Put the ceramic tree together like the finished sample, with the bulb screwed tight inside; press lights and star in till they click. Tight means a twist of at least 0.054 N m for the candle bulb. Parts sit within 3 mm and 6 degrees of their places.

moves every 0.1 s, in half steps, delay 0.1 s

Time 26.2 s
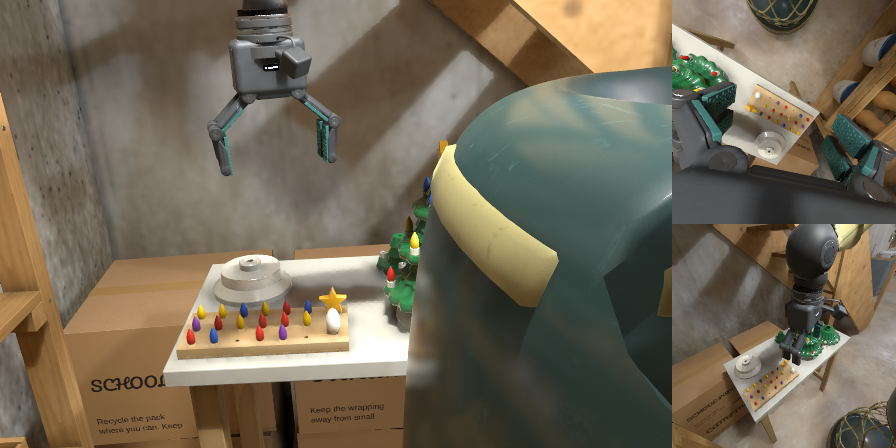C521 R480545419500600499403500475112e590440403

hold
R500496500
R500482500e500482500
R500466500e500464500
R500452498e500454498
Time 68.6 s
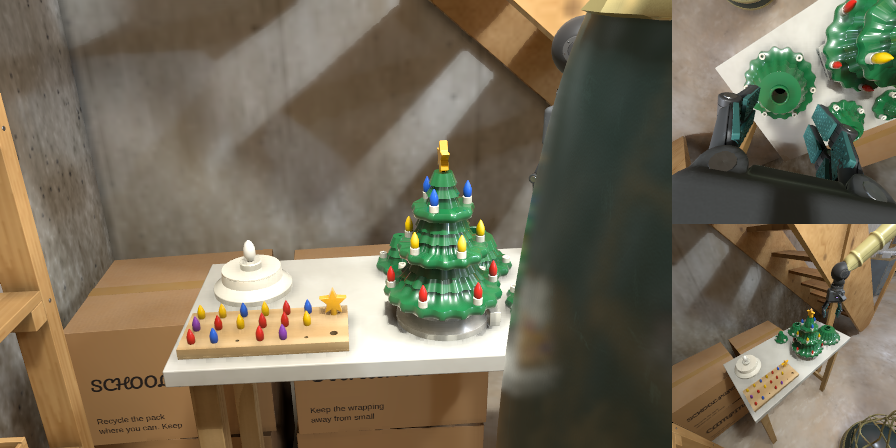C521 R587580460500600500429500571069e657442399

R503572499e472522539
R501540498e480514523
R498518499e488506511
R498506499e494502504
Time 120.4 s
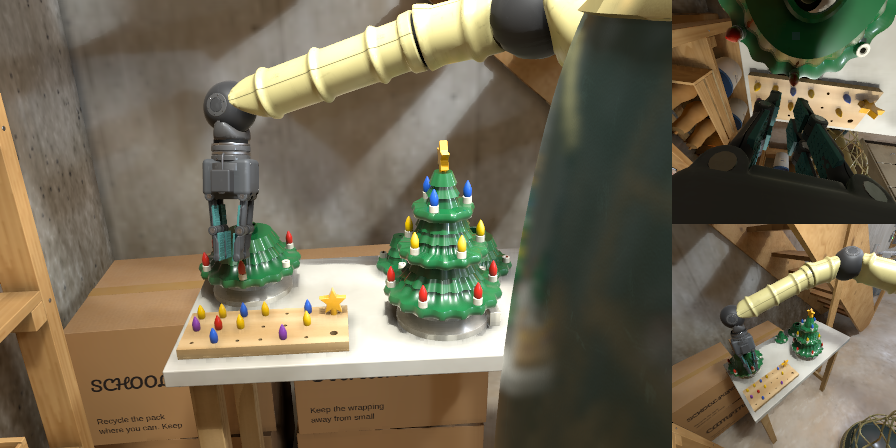C521 R451591465495595469599500483019e564505443

R474536420500478500500e473510493
R477566427500480500500e470524494
R485568451500484500500e475534498
R492552474500492500500
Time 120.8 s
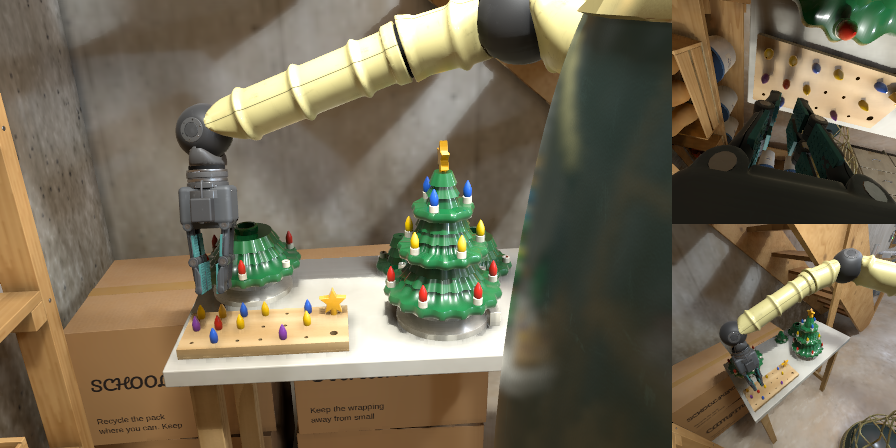C521 R447598450499595469600500497019e560507442

R497532489
R499516496
R500506500
hold
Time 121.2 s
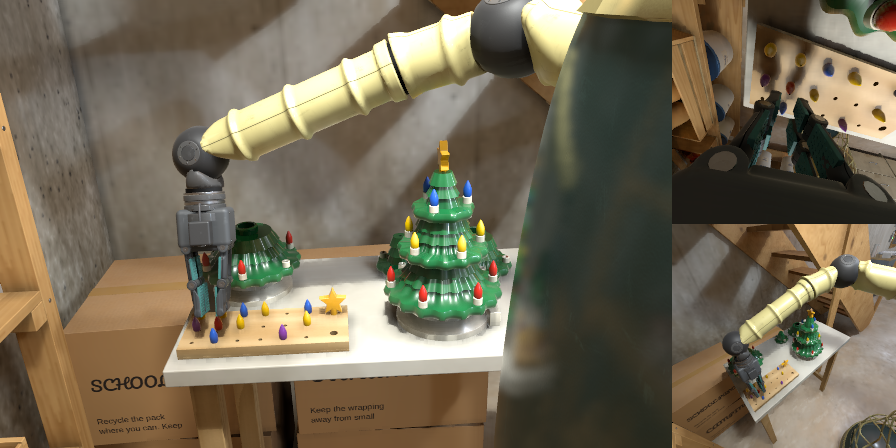C521 R446606447500595469600500500019e557511441

hold
hold
R498500499
hold
hold
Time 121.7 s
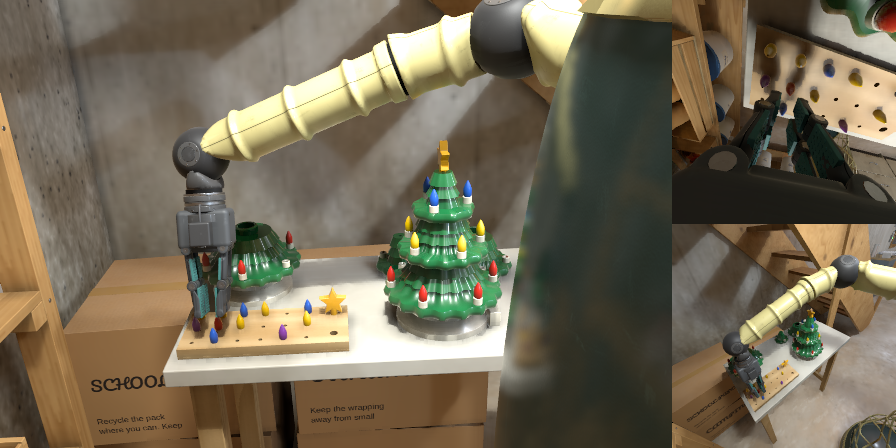C521 R445606447500595469600500500019e557511441

hold
R501512498
R503526499
R502534501
R500530500
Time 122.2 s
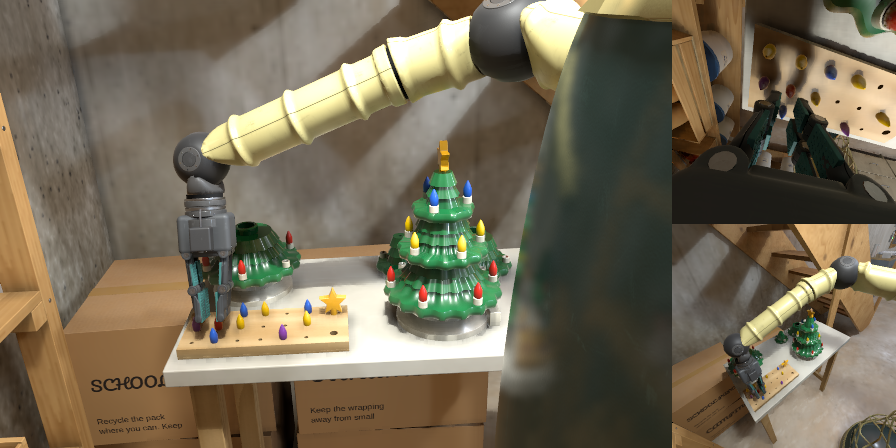C521 R446609447500595469600500500019e557513442

R500520500
R500510500500498500480
R500504500
hold
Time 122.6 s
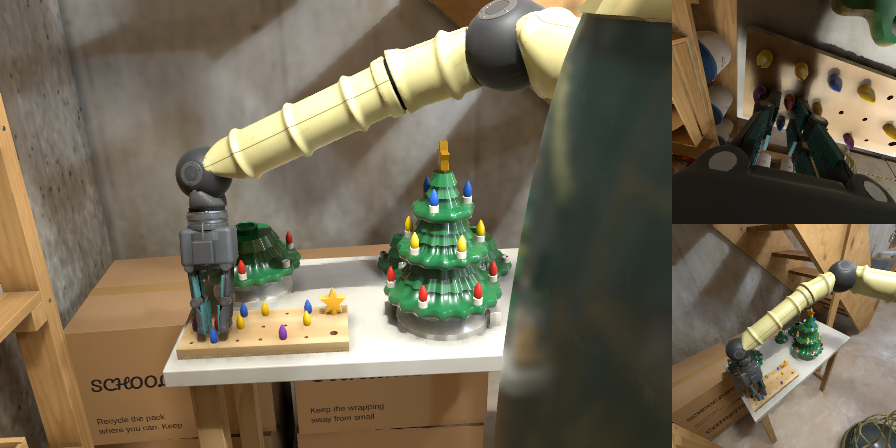C521 R446614447500595469600500501019e556515442

hold
R501498498
R501486498
R501468503
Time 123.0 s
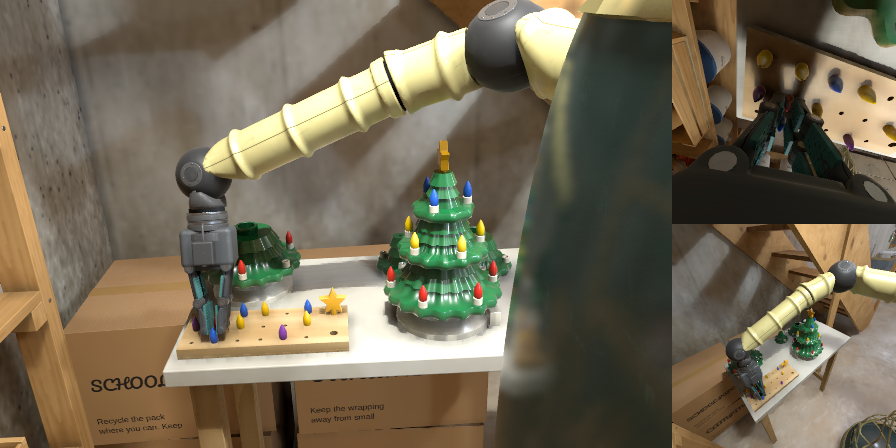C521 R446614447500595469600500501011e556515442

R509444511500494500500e512476502
R520426523500484500500e520474504
R538418546500466500500
R556416567500452500500
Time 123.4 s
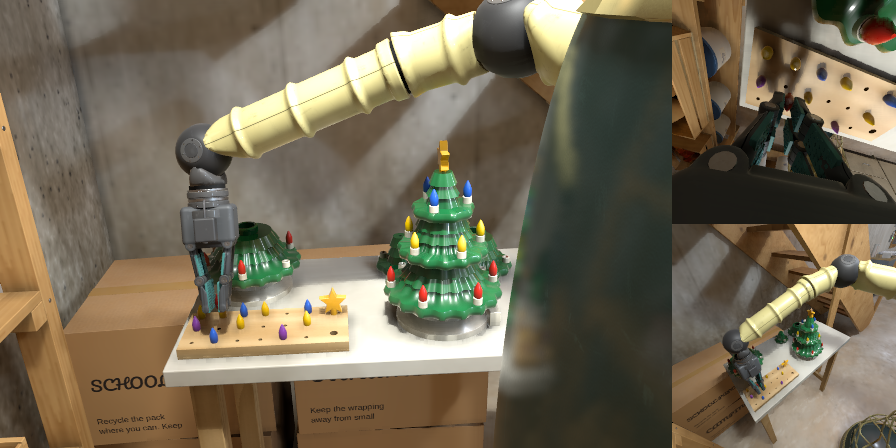C521 R448603449502595469600500506011e559510442

R569430584499442497500
R576450594499434497500e522492505
R576482594501432498500e520508509
R571510586501438498500e516516509
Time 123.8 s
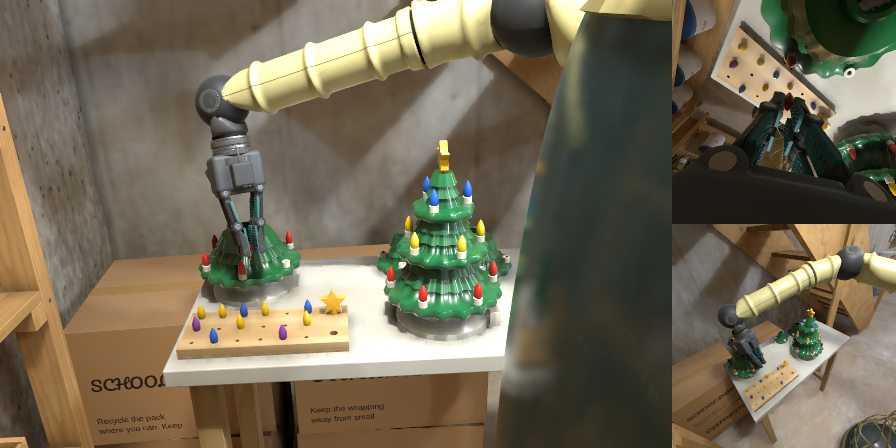C521 R462588466514595472588501547011e565505443

R552530561501456496500e506520506
R529538535501474498500
R511532512
R503518505
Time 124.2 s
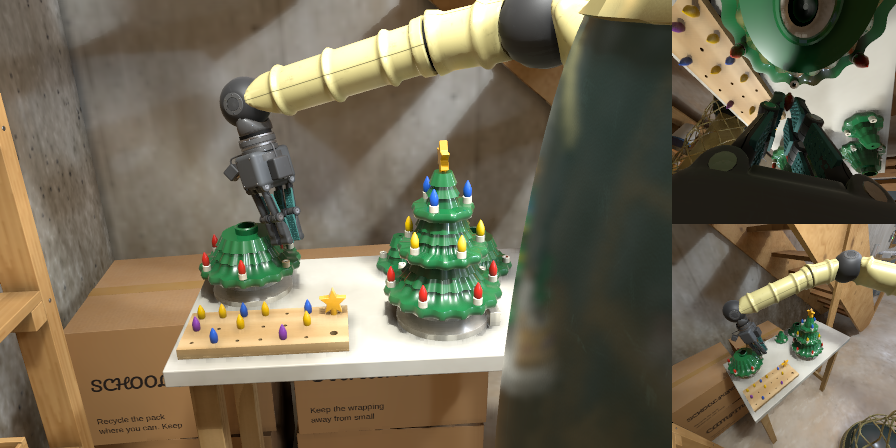C521 R473593480522595478568501573011e568509445

R500508500
hold
hold
R500500500
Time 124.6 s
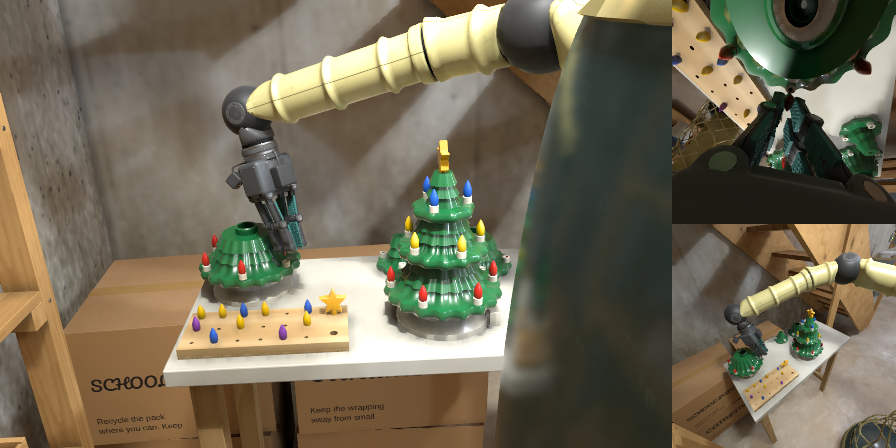C521 R474596481523595479567500574011e567511445

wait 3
R500502500
R503506499
R504510499
R503510499
R500510500
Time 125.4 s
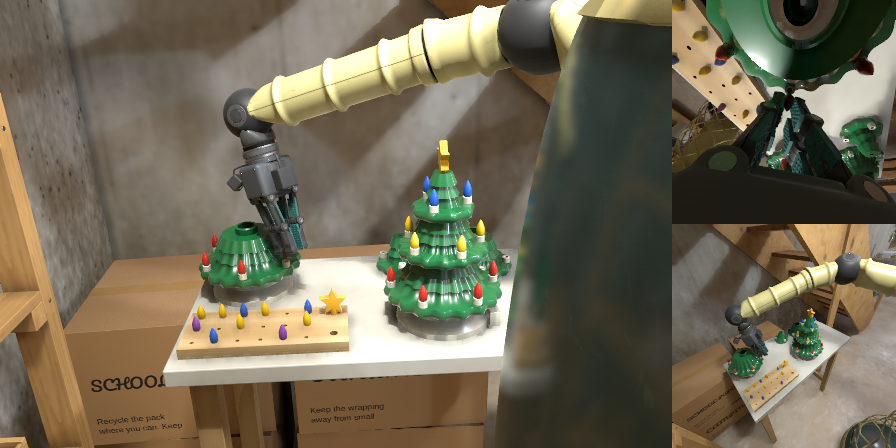C521 R474597481523595479567500574011e568511445

R498512499
R500512500
R503514499501498498500
R503514499
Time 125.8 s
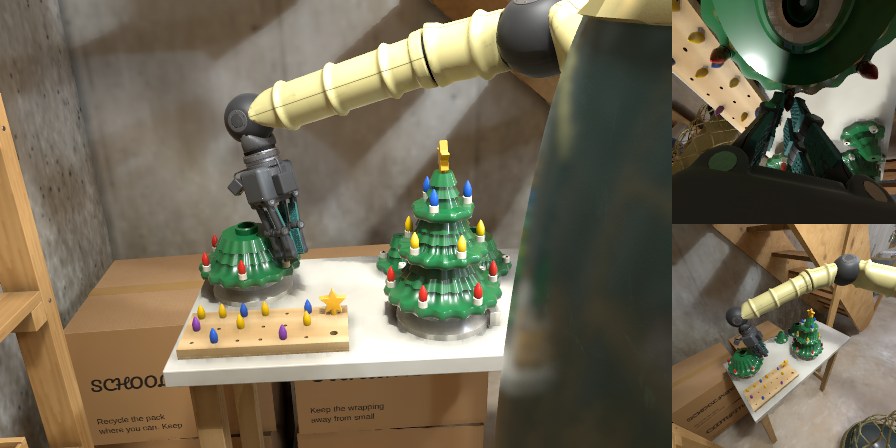C521 R474599481522595479567501574011e568512445

R500518500
hold
hold
R503508499500500500500
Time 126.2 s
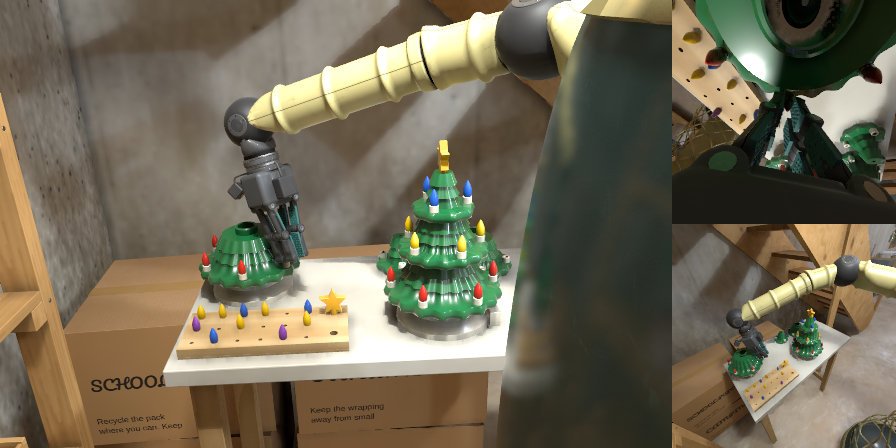C521 R474601481523595479567500575011e567513445

hold
hold
R502504501
R500500500499500497510
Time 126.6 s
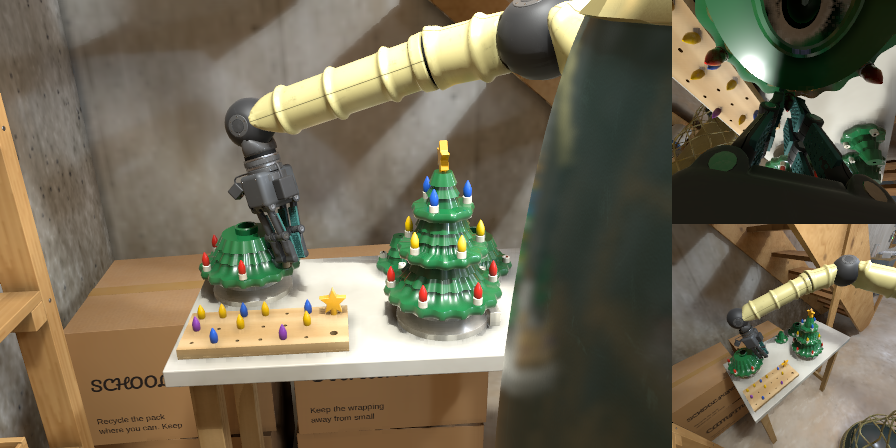C521 R474601481522595480567500575011e567513445

R501500498501500498508
hold
hold
R500498500
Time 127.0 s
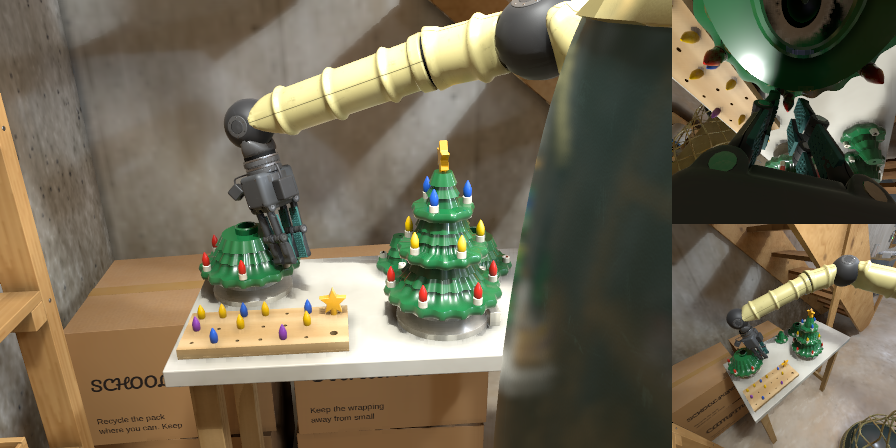C521 R474601481523595480567500575022e567512445

R500488500
R503472499500502500500
R511446487500510500500e528474503
R521422473499520502540
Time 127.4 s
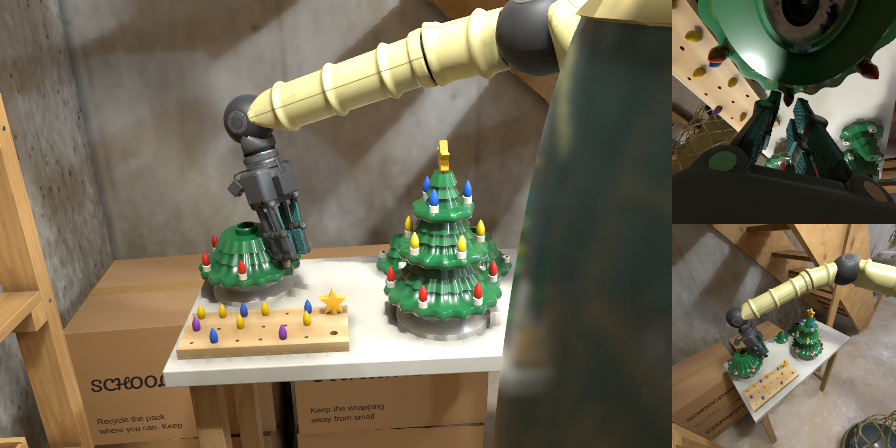C521 R474599481523595480567500574020e568511445

R533404458499534502540
R540396443500550500540
R540392435500560500522e592424494
R543390434499564502500e598424490
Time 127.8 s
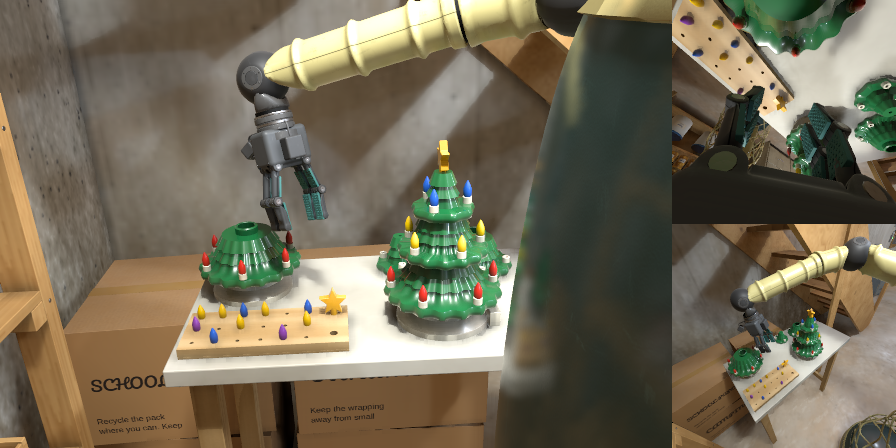C521 R481579472517595475583500556066e582497445

R550396438499570502500e606426484
R562398440497578501500e617426475
R578410448497586501500e635430466
R594422457498592499500e649434456
